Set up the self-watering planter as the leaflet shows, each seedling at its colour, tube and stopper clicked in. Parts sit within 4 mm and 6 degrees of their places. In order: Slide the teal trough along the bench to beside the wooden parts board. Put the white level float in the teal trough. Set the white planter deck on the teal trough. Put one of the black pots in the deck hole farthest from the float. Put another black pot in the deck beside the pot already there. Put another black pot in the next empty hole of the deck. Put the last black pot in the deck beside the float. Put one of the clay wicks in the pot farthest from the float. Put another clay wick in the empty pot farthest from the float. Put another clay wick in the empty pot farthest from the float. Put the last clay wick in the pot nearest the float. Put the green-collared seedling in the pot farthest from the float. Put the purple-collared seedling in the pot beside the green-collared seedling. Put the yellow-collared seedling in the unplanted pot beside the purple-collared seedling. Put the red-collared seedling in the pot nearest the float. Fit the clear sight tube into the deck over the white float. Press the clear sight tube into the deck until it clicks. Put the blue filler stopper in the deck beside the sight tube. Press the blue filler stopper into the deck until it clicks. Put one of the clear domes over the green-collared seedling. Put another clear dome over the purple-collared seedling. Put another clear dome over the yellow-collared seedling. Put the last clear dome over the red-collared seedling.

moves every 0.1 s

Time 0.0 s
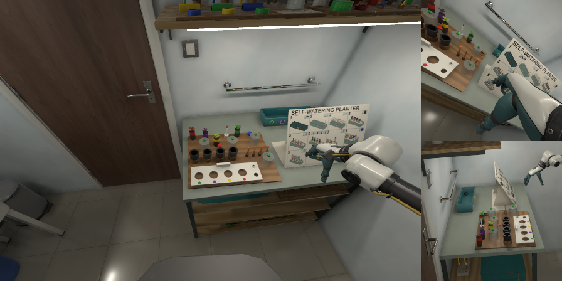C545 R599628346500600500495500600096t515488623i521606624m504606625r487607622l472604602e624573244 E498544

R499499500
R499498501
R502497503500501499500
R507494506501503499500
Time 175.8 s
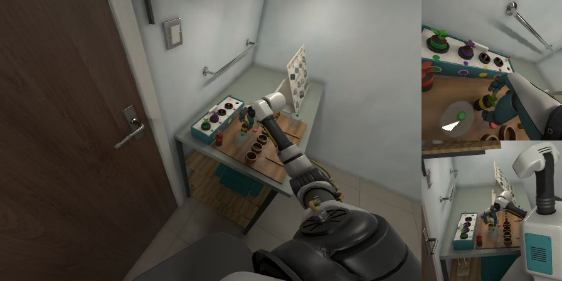C548 R545637403498600503466497594047t515516625i524578625m506578626r490540566l478539560e574608304 E472545

hold
hold
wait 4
R500498498t500505500i500495500m500494500
R500499498
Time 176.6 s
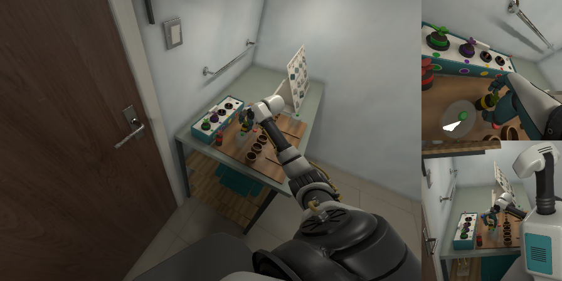C548 R545638403498600503466497594045t515516625i524577625m506577626r490540566l478539560e573608303 E472545

Rt500505500i500495500m500494500
Rt500505500i500495500m500494500
Rt500505500i500495500m500494500
Rt500505500i500495500m500494500
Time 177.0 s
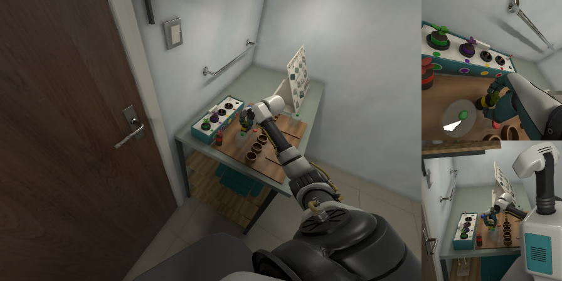C548 R545638403498600503466497594031t515523625i524570625m506568626r490540566l478539560e573608303 E472545

Rt500505500i500495500m500494500
R499496499t500500499i500495500m500499500
R499489499t500504499i500499500m500498499
R499479499t501510498i499498499m500496498r500500498l501500499
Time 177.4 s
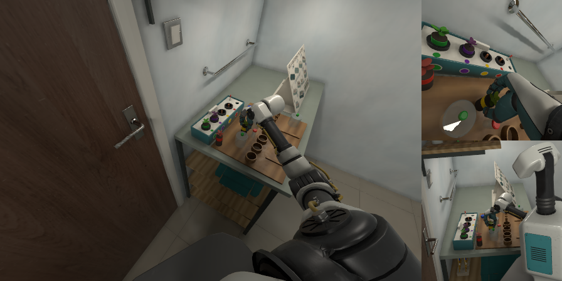C548 R545638403498600503466497594028t515523625i524566626m506566626r490540566l478539560e573608304 E472545

R500464499t501515497i499497498m500494497r500500497l501500497
R499454499t501511498i499496499m500495498
R493452504500502500500r500500497l501500497
R486458511500505500500r500500497l501500498
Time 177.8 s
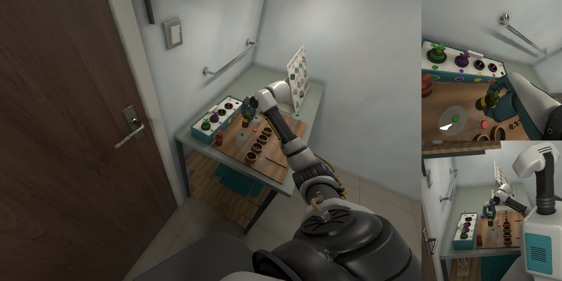C548 R544622404499600503466496594026t515525624i524567625m507566625r490540563l479539557e574603308 E472545

R475471522500509500500t500510498l500500498
R467483530500513499500r500500497l500500498
R460493535500515499500t500511497i499495498m500494498l500500498
R458497536501516499500t500512497i499494498r500501497l500501498
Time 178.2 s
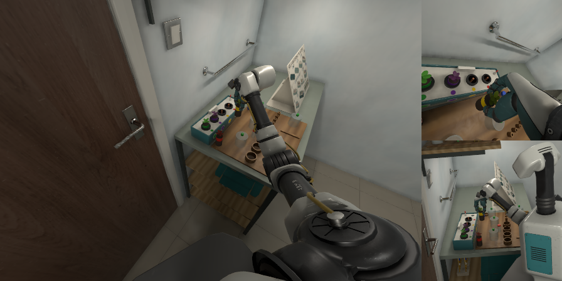C548 R533615415499600503481497598026t515525624i524567625m507566625r490540560l479539554e550602319 E472545

R460498535501516500500t501513497m499493498l500501498
R464498531501514499500r500501498
R471498524501511499500r500501498l500501499
R479499516501507499500
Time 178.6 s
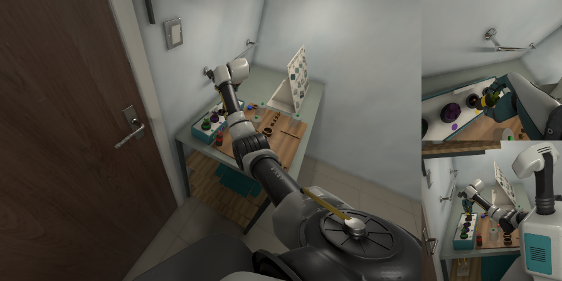C548 R519614427500600503500497600026t515525624i523567625m506565626r490541557l479541552e529592326 E472545

R490499508501504499500
R496498502t500513497r499502499l500501499
hold
hold
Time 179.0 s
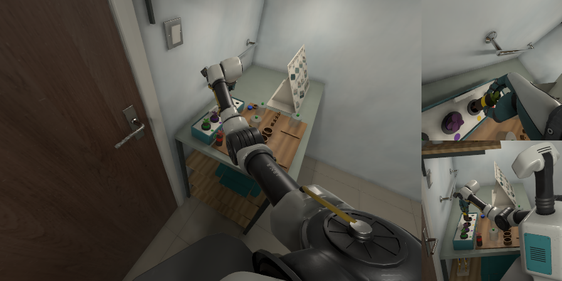C548 R516614430501600504503496600026t515525624i523567625m506565626r490543556l478542551e525589327 E472545

hold
hold
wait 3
R501499499
hold
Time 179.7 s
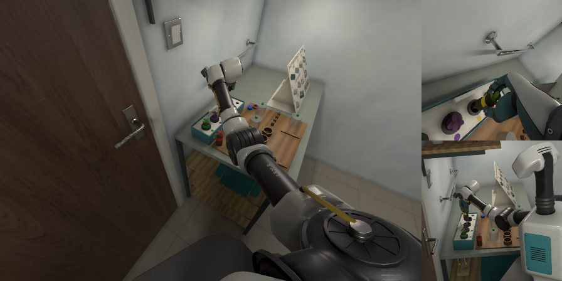C548 R517615430501600504503496600026t515525624i523567625m506565626r490543556l478542551e525589327 E472545

hold
hold
R500501498
R501505498500500501500
R501510498
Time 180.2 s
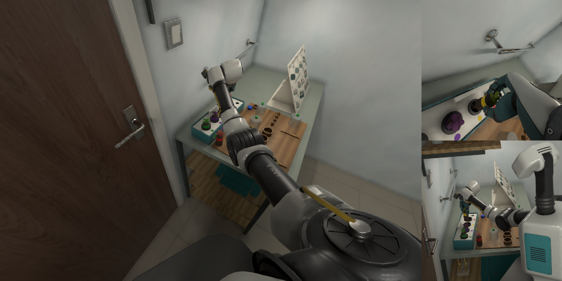C548 R517617430500600504503496600026t515525624i523567625m506565626r490543556l478542551e526590327 E472545

R501512498
R500515498
R499518498
R499522498t499513497
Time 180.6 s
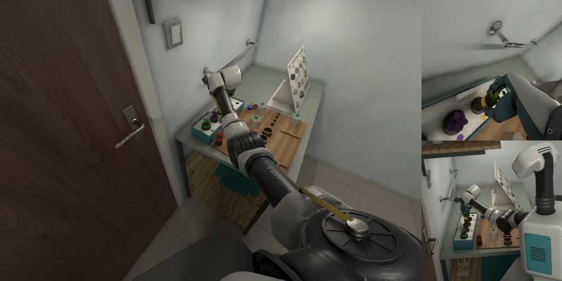C548 R517624430500600504503496600026t515525624i523567625m506565626r490543556l478542551e526592326 E472545

R500525498
R500523499
R499520499
R499512499
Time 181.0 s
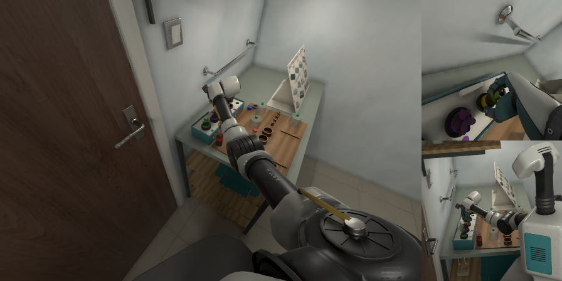C548 R517633430500600504503496600026t514526624i523567625m506566626r490543556l478542551e526594324 E472545

hold
hold
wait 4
R500499498t500507499i500497500m500496499
Rt500499500i500499500m500499500
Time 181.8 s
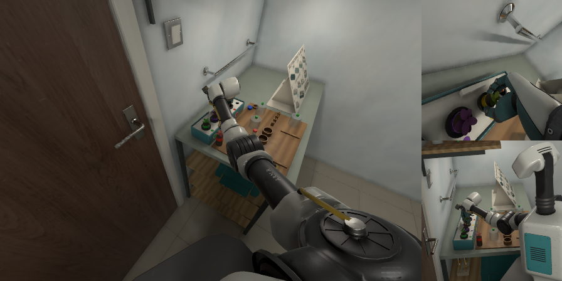C548 R517634430500600504503496600026t514525624i524567625m506566626r490543556l478542551e526594324 E472545

Rt500498500i500502500m500502500
R500498498t500496500i500504500m500504500
R499489498t500491500i500511500m500513500r500499502l500499501
R499478498t501490500i500509500m500514499r501497503l501497503
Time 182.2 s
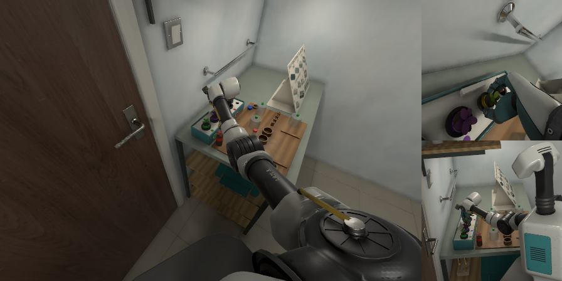C548 R517634430500600504503496600032t514522624i524570625m506569626r490543556l478542551e526594324 E472545

R499463497500501500500t501494500m500508499r500498506l500499504
R499455494500502500500t501499500m501501500r500499504l500499503
R498456484500504500500l501499506
R497465471500506500500r500500502
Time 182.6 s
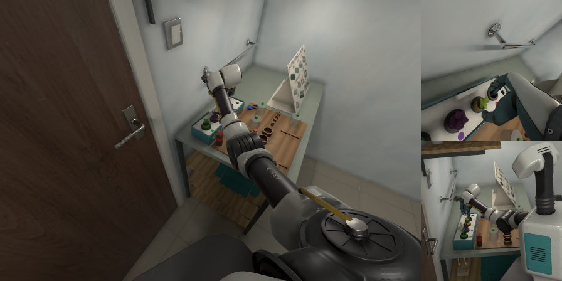C548 R517618428500600504506496600048t515515625i524577625m506579626r490541561l478539556e526593325 E472545

R495480457500510500500m500499500r500500502
R494490448500513499500r500500502
R493497442499514499500r500500502
R493498441499514500500r500500502
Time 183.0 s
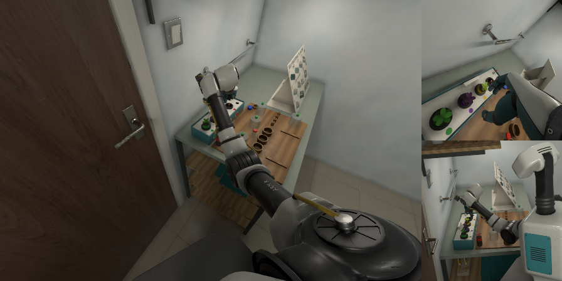C548 R515613409501600504521496598047t515515625i524578625m506578626r490540564l479539559e526606316 E472545

R493500442499514500500r500500502
R493503444499514500500
R495512455499511500500
R496520468499508500500
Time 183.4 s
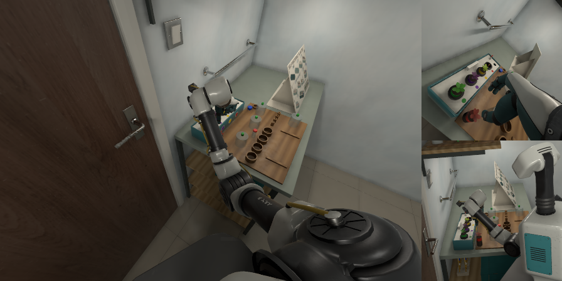C548 R513614391501600504537496593047t515515625i524578625m506578626r490540566l479539559e521616304 E472545

R498524482
R498521492499502499500
R500512497
R499504498
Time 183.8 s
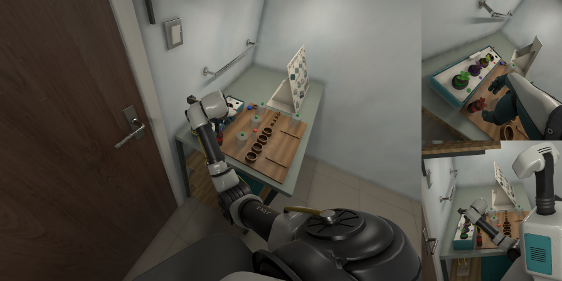C548 R512623385502600503542497591047t515515625i524578625m506578626r490540566l479539559e521621298 E472545

hold
R499498499
hold
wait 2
R500507499501500501500
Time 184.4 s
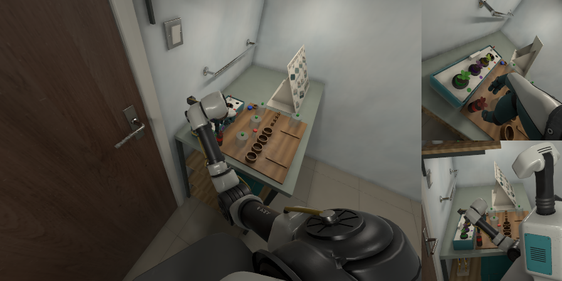C548 R512623385502600503542497591047t515515625i524578625m506578626r490540566l479539559e521621298 E472545

R500517499
R500526499
R500527499
R499525499
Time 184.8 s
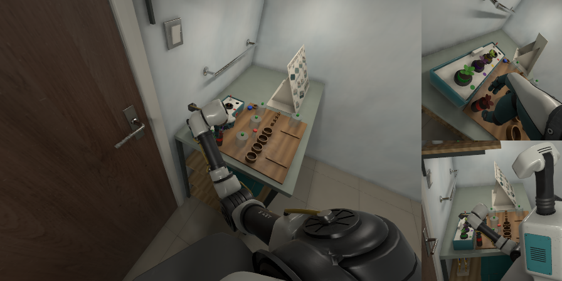C547 R512632385501600503542496591047t515515625i524578625m506578626r490540566l479539559e523624294 E472545

R499521498
R499512499
hold
hold
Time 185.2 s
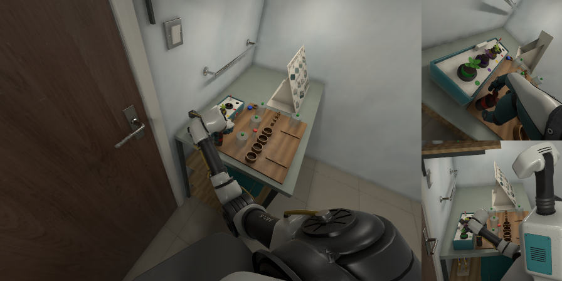C547 R512639385501600503542496591047t515515625i524578625m506578626r490540566l479539559e524625292 E472545

hold
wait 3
R500498498t500505500i500495500m500494500
R500499498
Rt500505500i500495500m500494500
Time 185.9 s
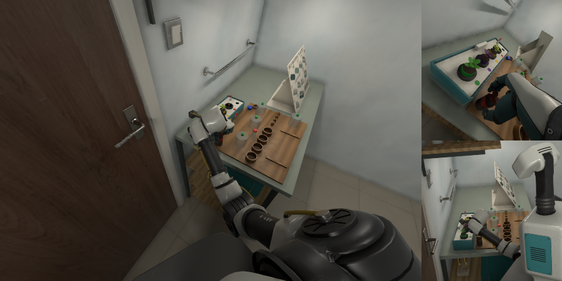C547 R512639385501600504542496591039t515519625i524573625m506573626r490540566l479539559e524625291 E472545

Rt500505500i500495500m500494500
Rt500504500i500495500m500494500
Rt500504500i500495500m500494500
Rt500505500i500495500m500494500
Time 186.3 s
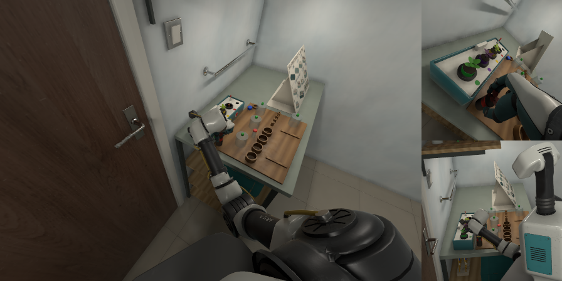C547 R512639385501600504542496591029t515523625i524568625m506566626r490540566l479539559e524625291 E472545

R500496498t500501500i500495500m500499499
R500489498t500503499i500499500m500498499
R500479499t500509498i499498499m500496498r500500499l500500499
R499464499t501514497i499496499m500494498r500500497l500500497
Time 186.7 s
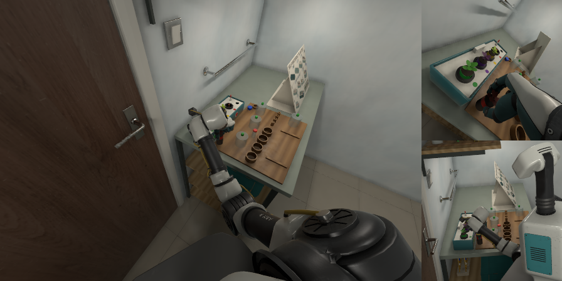C547 R512634385501600504542496591027t515524624i524567625m507565625r490540565l479539559e524625292 E472545

R499453500l501500497
R499447503500498500500i499494499m499493498r500500497
R498449509500496500500i499494498r500500497l501501497
R496460519500492500500t501512497
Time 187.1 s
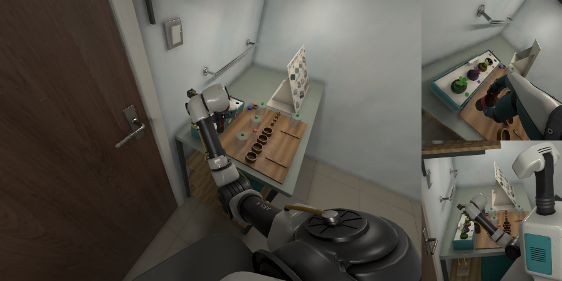C547 R512615387501600504539496592026t515525624i523566625m506565626r490540561l479539555e521618301 E472545

R494473529500488500500t501513497r500500497l500500498
R493484537500484500500r500501497l500500498
R492491542500482500500i500494499l500500498
R491495543500481500500r500501498l500501498
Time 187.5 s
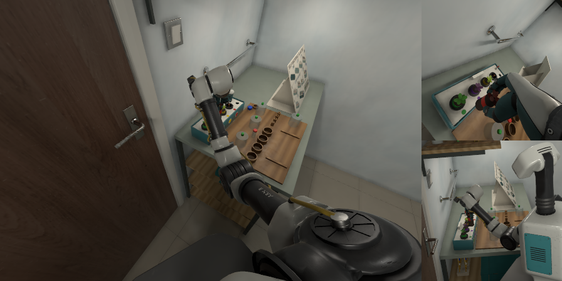C548 R509610402501600503518497598026t515525624i524566625m506565626r490541558l479540553e521609312 E472545

R491496544501481500500r500501498
R491496544501482500500l500501499
R491497543501482501500
R491497541501482501500t500513497r499501499l500501499
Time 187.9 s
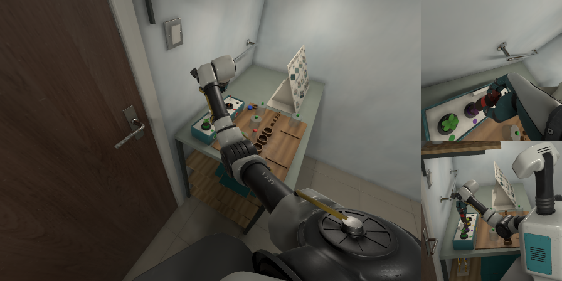C548 R506609419500600502493498600026t515525624i524566626m506565626r490542556l478541551e522597322 E472545

R492497538501484500500
R494497529501488500500
R495497519502491500500
R497498508
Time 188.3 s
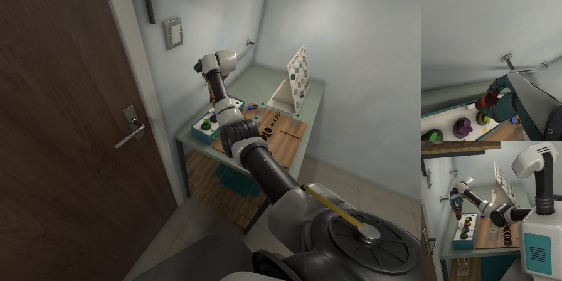C548 R503609430499600503477497597026t515525624i524566625m506565626r490542556l478541551e520583329 E472545

hold
hold
hold
hold
R499498499
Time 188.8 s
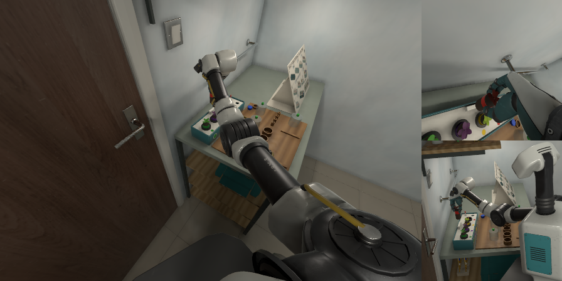C548 R503609431499600504477496597026t515525624i524566625m506565626r490542556l478541551e520582329 E472545

hold
hold
Ri498493498r500501500
hold
R500498498
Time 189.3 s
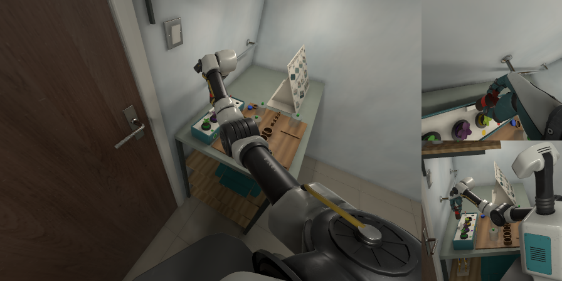C548 R503609431499600504477496597026t515525624i523566625m506565626r490543556l478541551e520582329 E472545

Rt500511497i499495498m501494498 B500497500
Rt500509498m501495498 B501487499
Ri500496499 B501473499
B502461498
